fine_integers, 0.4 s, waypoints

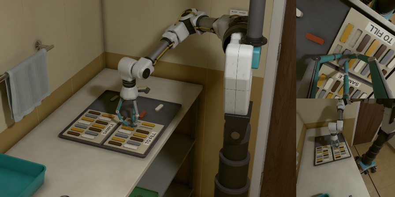R 504 -221 28, 0 0 -100, 14 99 0, 22, tips 0 -21 200, 12 9 199, -12 9 199. Base. Camera -88 1541 1188, 24 -84 -48, -96 -27 -1
50407,-22105,2803,2147,31315,-20,2160,0,-2055,19963,1227,949,19881,-1236,941,19862,0,0,0

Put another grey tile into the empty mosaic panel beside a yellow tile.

50410,-22095,2827,2146,31314,-16,2898,0,-2352,19961,1672,1165,19882,-1680,1109,19861,2,6,-1
